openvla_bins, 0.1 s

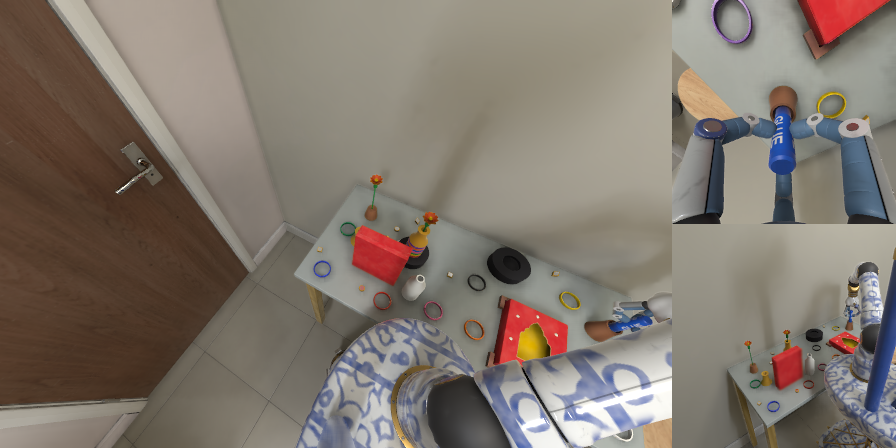R 749 254 631, 0 55 83, 6 -83 55, 17, tips 0 -18 132, 14 8 131, -14 8 131. Base. Camera 767, 0 -55 -83

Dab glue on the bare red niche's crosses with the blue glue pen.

128 128 128 128 128 128 4 128 126 129 131 130 130 125 130 130 128 128 128
